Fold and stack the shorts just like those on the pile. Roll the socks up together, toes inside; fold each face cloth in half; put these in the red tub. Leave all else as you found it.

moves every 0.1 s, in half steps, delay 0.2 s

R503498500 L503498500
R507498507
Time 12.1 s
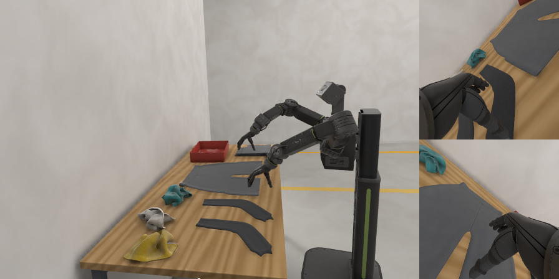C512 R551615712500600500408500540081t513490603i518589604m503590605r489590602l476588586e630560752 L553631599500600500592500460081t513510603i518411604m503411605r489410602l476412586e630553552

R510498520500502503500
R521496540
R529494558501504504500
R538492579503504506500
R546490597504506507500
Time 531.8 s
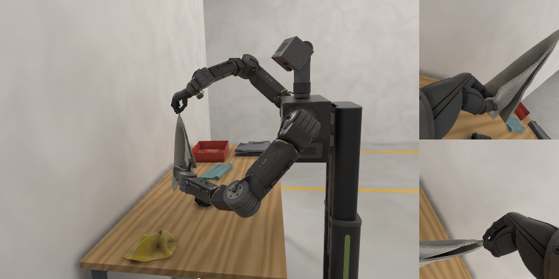C512 R462536599484589543402481502000t513538602i518548605m503546604r489544603l477545592e546491633 L467598583541509591591500459000t513469606i517456606m503457607r489461602l477460592e519593476

R504502513494500500500 L491488478486496508500
R502504517492500500500 L489482470480496510500
R502506520490498501500 L485476463474494513500
R502510523489498502500 L483474458471494516500
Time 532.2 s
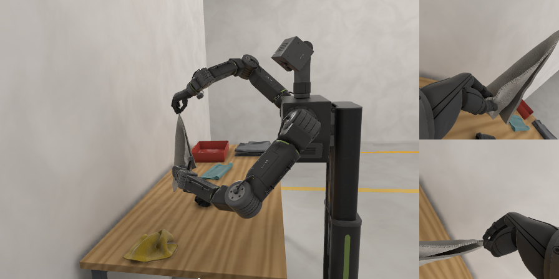C512 R462537601484590541402482503000t513538602i518548605m503546604r489544603l477545592e547491635 L466597580539516591592500461000t513468606i517456606m503457607r489461602l477460592e518591473

R503512524489498502500 L482472457468494516500
R503514524487498501500 L482470457468494516500
R503514521487498501500 L480466458468494516500
R503516521487498501500 L480466458468494516500
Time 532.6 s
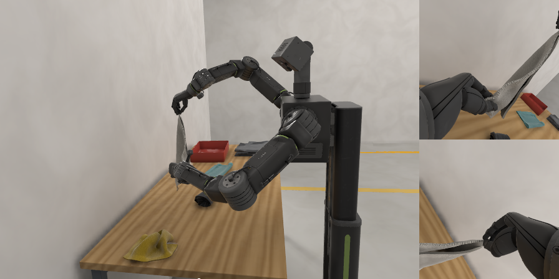C512 R462539604483592535402481503000t513538602i518548605m503546604r489544603l477545592e548493640 L463593573534534588593502464000t513468606i517456606m503457607r489461602l477460592e513578465

R502518520487498501500 L482464460468494516500
R502520520486498499500 L483462461468496516500
R501522518486498499500 L482462462467494517500
R499522517486498499500 L482460465467494517500
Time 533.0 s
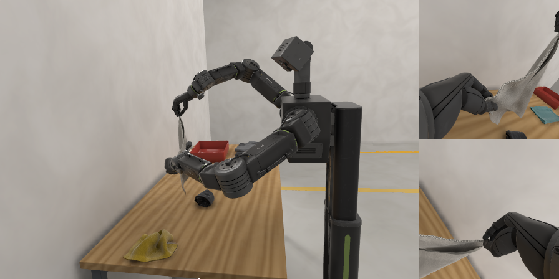C512 R462542607483594528402481503000t513538602i518548605m503546604r489544603l477545592e549496645 L459589567528551582594504466000t513468606i517456606m503457607r489461602l477460592e511566460

R501524516487498501500 L483460467467494517500
R499524514487498501500e501516518 L483458467468496519500
R500526511487498501500 L483458470470496517500
R498526510487498501500 L484456471470496517500
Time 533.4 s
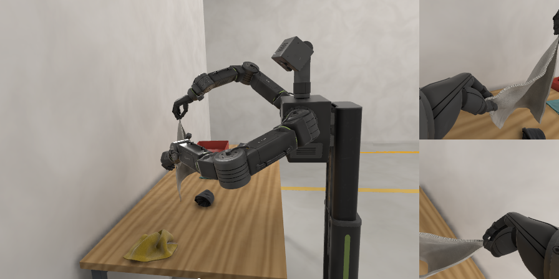C512 R461546609483596521402482503000t513538602i518548605m503546604r489544603l477545592e550499649 L456583561520566572595506468000t513468606i517456606m503457607r489461602l477460592e510559458

R500528508486498499500 L486456473468496516500
R500528508486498499500 L484454474467496517500
R498530507486498499500t501508498 L484454477467496517500
R498530507487498501500 L487454480468496519500
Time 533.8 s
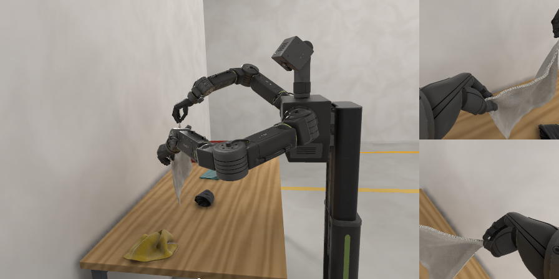C512 R461550611483598514402482504000t513538602i518548605m503546604r489544603l477545592e550502652 L453577556512579560594510469000t513468606i517456606m503457607r489461602l477460592e509553458

R498530504487498501500 L488454481468496519500
R499530501487498501500m500498500r500499500l500499500 L487454482468496519500e488460514
R497532497486498499500t502508497i499491497 L488454484468496519500e485454519
R496532496486498499500 L486454485470498517500e486456521
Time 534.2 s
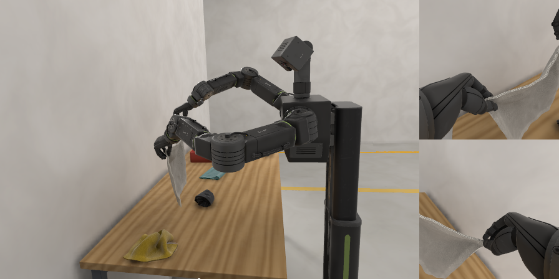C512 R460555611482598507402482504000t513539602i518549605m503547604r489544603l477545592e550506655 L450571552503589546594513469000t513468606i517456606m503457607r489461602l477460592e508547459

R496530496487498501500r500499500 L489458488473498514500
R496526496490498501500m501498499l500499500 L490464493477498513500
R499520496493498501500t502509496i499490496 L495472494481498512500
R500514497494498500500 L497480497486498508500
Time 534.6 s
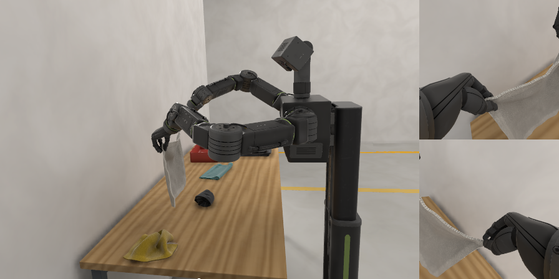C512 R459560610482598500402482504000t512538602i518549606m503546604r489543603l477544592e549509656 L447564550494595531593516468000t513468606i517456606m503457607r489461602l477460592e506541462

L500486497
hold
hold
hold
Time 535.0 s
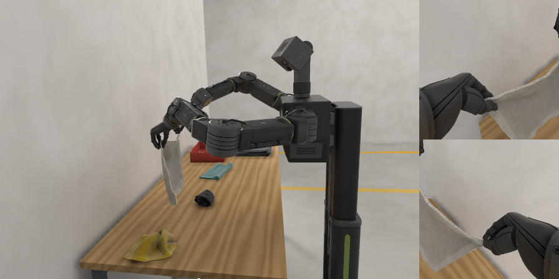C512 R459562610483598497402483504000t512539602i517548606m504546604r489542603l477543592e549511657 L446562549491596525593517467000t513468606i517456606m503457607r489461602l477460592e505539463

hold
hold
hold
hold
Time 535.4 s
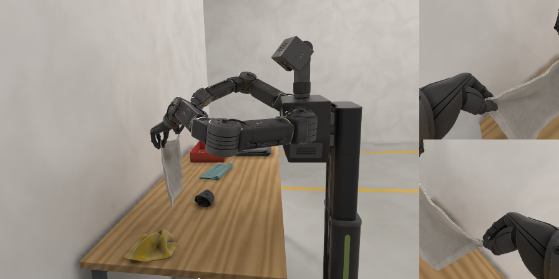C512 R459562610483598497402483504000t512539602i517548606m504546604r489542603l477543592e549511657 L446562549491596525593517467000t513468606i517456606m503457607r489461602l477460592e505539463

hold
hold
hold
hold
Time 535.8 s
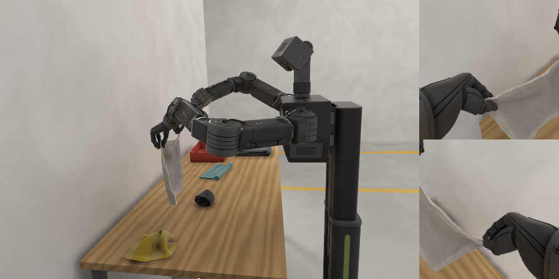C512 R459562610483598497402483504000t512539602i517548606m504546604r489542603l477543592e549511657 L446562549491596525593517467000t513468606i517456606m503457607r489461602l477460592e505539463

hold
hold
hold
hold
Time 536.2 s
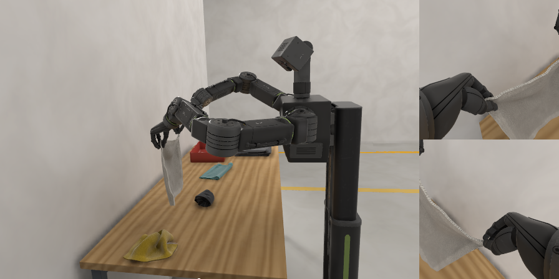C512 R459562610483598497402483504000t512539602i517548606m504546604r489542603l477543592e549511657 L446562549491596525593517467000t513468606i517456606m503457607r489461602l477460592e505539463

hold
hold
hold
hold
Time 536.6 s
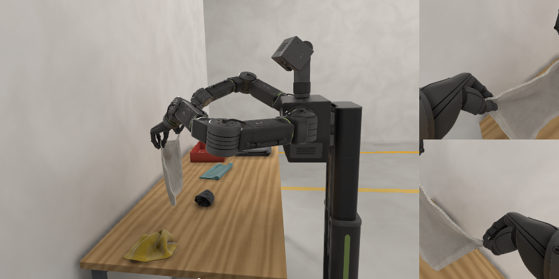C512 R459562610483598497402483504000t512539602i517548606m504546604r489542603l477543592e549511657 L446562549491596525593517467000t513468606i517456606m503457607r489461602l477460592e505539463

hold
hold
hold
hold
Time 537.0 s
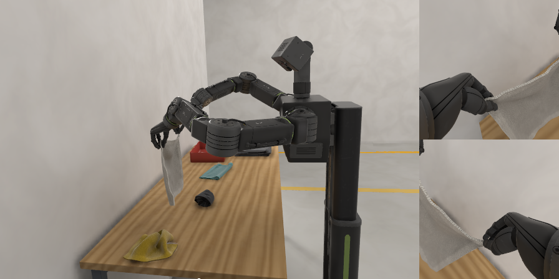C512 R459562610483598497402483504000t512539602i517548606m504546604r489542603l477543592e549511657 L446562549491596525593517467000t513468606i517456606m503457607r489461602l477460592e505539463

hold
hold
hold
hold
B498496500
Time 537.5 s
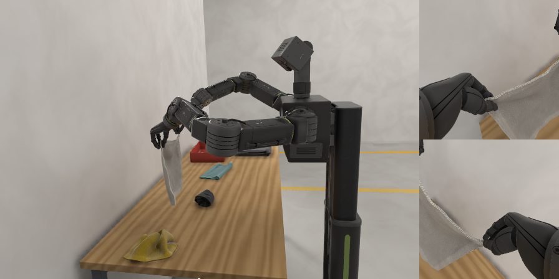C512 R459562610483598497402483504000t512539602i517548606m504546604r489542603l477543592e549511657 L446562549491596525593517467000t513468606i517456606m503457607r489461602l477460592e505539463

B495489500
L506498503 B490480500
B486471501
B483464501
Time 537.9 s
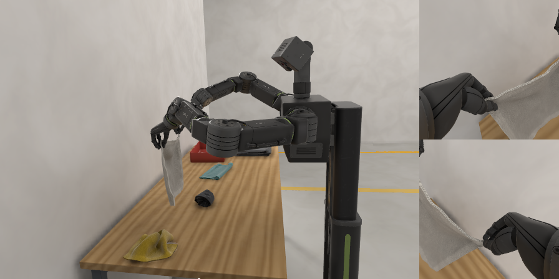C512 R460562611483599498402483503000t512539602i517548606m504546604r489542603l477543592e552511661 L447562550491596526593517468000t513468606i517456606m503457607r489461602l477460592e508539467

B480457501
B477451500
B474446501
B472442501
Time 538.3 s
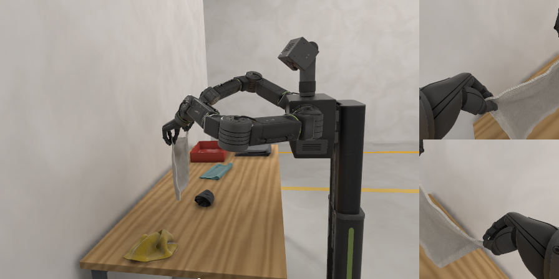C512 R471562626483598497402483503000t512539602i517548606m504546604r489542603l477543592e563511676 L459562565491596525593517468000t513468606i517456606m503457607r489461602l477460592e520539482

B471439501
B470437501
B469436501
B469436501
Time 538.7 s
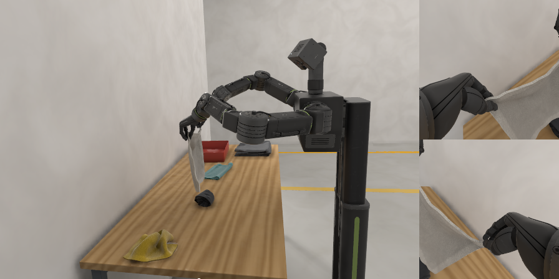C512 R488562648483598497402483503000t512539602i517548606m504546604r489542603l477543592e580511699 L476562587491596525593517468000t513468606i517456606m503457607r489461602l477460592e538539504

B470437501
B471440501
B473443501
B475448501
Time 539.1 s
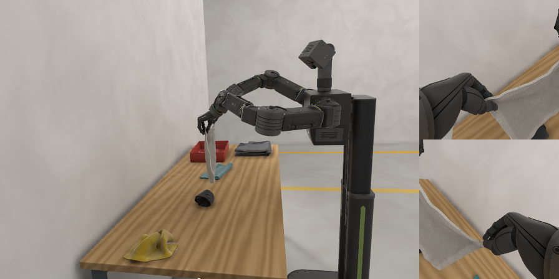C512 R506562672483598497402483503000t512539602i517548606m504546604r489542603l477543592e598511722 L495562611491596525593517468000t513468606i517456606m503457607r489461602l477460592e556539528

B478454500
B481460500
B485467500
B488475501
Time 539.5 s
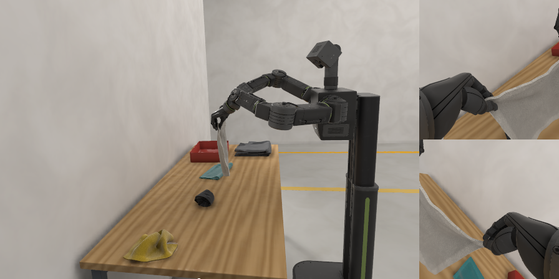C512 R521562691483598497402483503000t512539602i517548606m504546604r489542603l477543592e611511740 L509562630491596525593517468000t513468606i517456606m503457607r489461602l477460592e570539546

B492483501
B495491500
hold
hold
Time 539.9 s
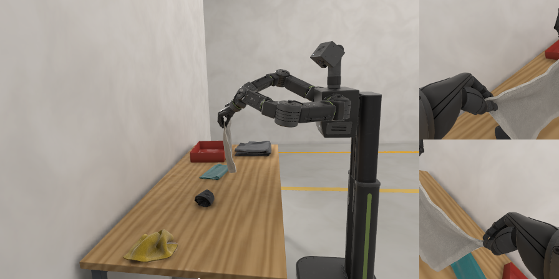C512 R527562699483598497402483502000t512539602i517548606m504546604r489542603l477543592e616511747 L515562638491596525593517469000t513468606i517456606m503457607r489461602l477460592e575539553

R502498496
hold
hold
hold
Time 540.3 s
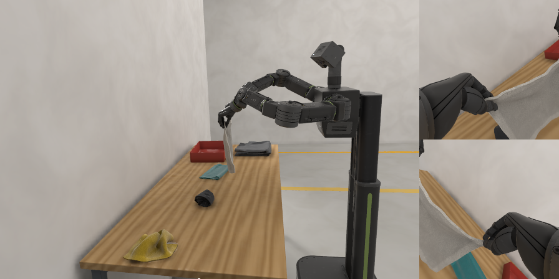C512 R527562698483598497402483502000t512539602i517548606m504546604r489542603l477543592e617511747 L515562638491596525593517468000t513468606i517456606m503457607r489461602l477460592e575539553

hold
hold
hold
hold
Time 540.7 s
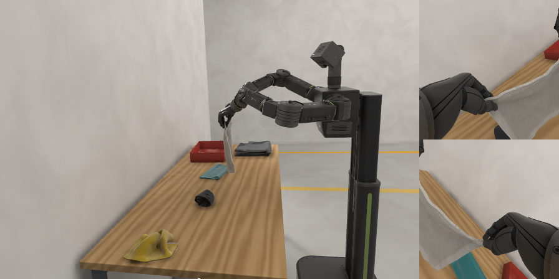C512 R527562699483598497402483503000t512539602i517548606m504546604r489542603l477543592e617511747 L515562638491596525593517468000t513468606i517456606m503457607r489461602l477460592e575539553

hold
hold
hold
hold
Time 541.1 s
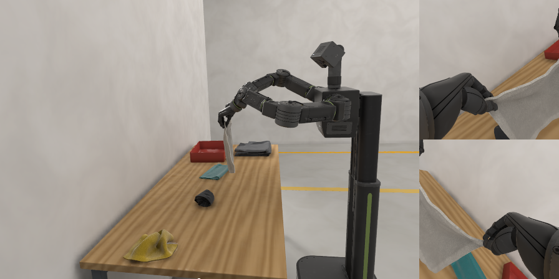C512 R527562699483598497402483502000t512539602i517548606m504546604r489542603l477543592e617511747 L515562638491596525593517468000t513468606i517456606m503457607r489461602l477460592e575539553

hold
hold
hold
hold
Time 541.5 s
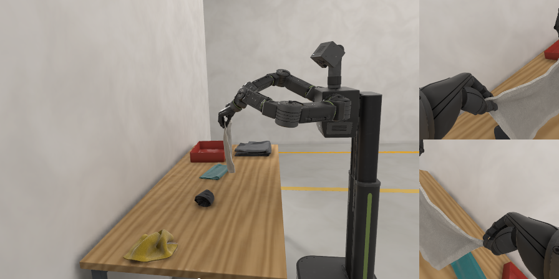C512 R527562699483598497402483503000t512539602i517548606m504546604r489542603l477543592e617511747 L515562638491596525593517468000t513468606i517456606m503457607r489461602l477460592e575539553

hold
hold
hold
hold
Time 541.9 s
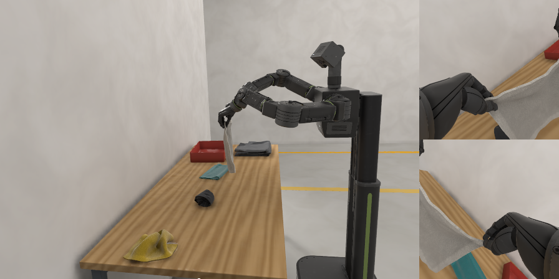C512 R527562699483598497402483502000t512539602i517548606m504546604r489542603l477543592e617511747 L515562638491596525593517468000t513468606i517456606m503457607r489461602l477460592e575539553

hold
hold
hold
hold
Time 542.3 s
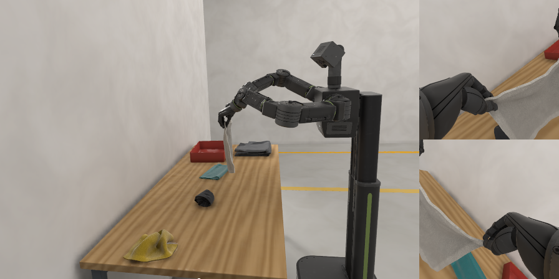C512 R527562699483598497402483502000t512539602i517548606m504546604r489542603l477543592e617511747 L515562638491596525593517468000t513468606i517456606m503457607r489461602l477460592e575539553

hold
hold
hold
hold
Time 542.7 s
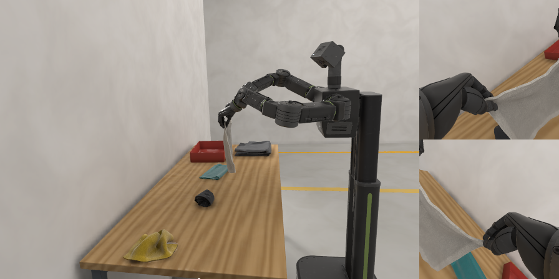C512 R527562699483598497402483503000t512539602i517548606m504546604r489542603l477543592e617511747 L515562638491596525593517468000t513468606i517456606m503457607r489461602l477460592e575539553

hold
L503500500
R503508500e496510498 L503508500e498510504
R503524500e496526498 L503522500e498526504
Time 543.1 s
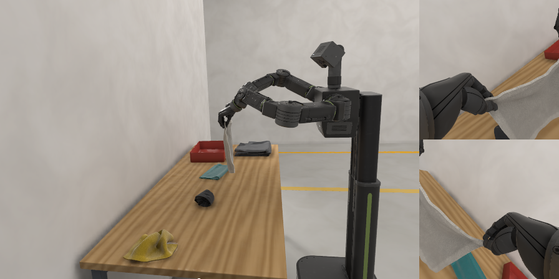C512 R527562699483598497402483502000t512539602i517548606m504546604r489542603l477543592e617511747 L515562638491596525593517468000t513468606i517456606m503457607r489461602l477460592e575539553

R503542500e496544498 L503542500e499542501
R503558500e496558498 L503558500e499556501
R503568500e496564498 L503568500e499564501
R503566500e496566498 L503566500e499564501
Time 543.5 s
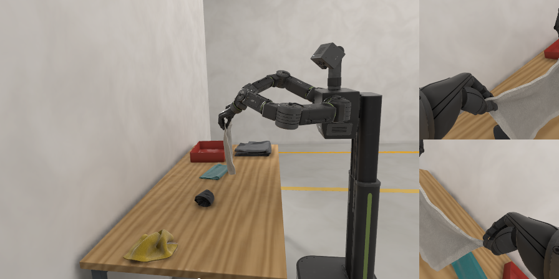C512 R527566699483598497402483502000t512539602i517548606m504546604r489542603l477543592e616516747 L515566638491596525593517468000t513468606i517456606m503457607r489461602l477460592e575544553

R503558500e497562497 L503558500e497562503
R503540500e500552497 L503540500e498550504
R503522500 L503522500
hold
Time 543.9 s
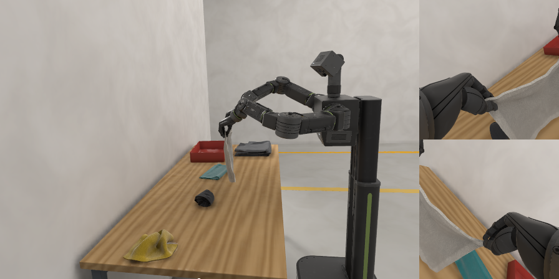C512 R527576699483598497402483503000t512539602i517548606m504546604r489542603l477543592e617525747 L515577638491596525593517468000t513468606i517456606m503457607r489461602l477460592e575554553

hold
hold
hold
hold
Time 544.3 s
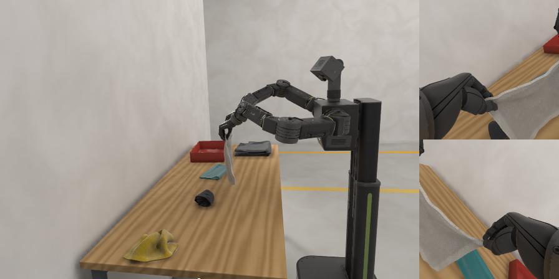C512 R527578699483598497402483503000t512539602i517548606m504546604r489542603l477543592e617527747 L515578638491596525593517468000t513468606i517456606m503457607r489461602l477460592e575555553

hold
R503506500 L501506499
R501512499 L501514499
R501522499 L500526497
R501530499 L497536497
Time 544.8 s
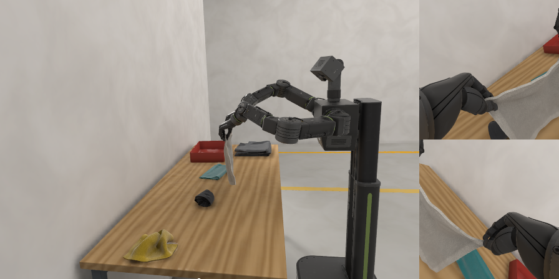C512 R527579699483598497402483502000t512539602i517548606m504546604r489542603l477543592e617528747 L515579638491596525593517468000t513468606i517456606m503457607r489461602l477460592e575556553

R501540499 L497548497
R501548499 L497556497500502500500
R501554499 L500562497
R504558499 L501566499
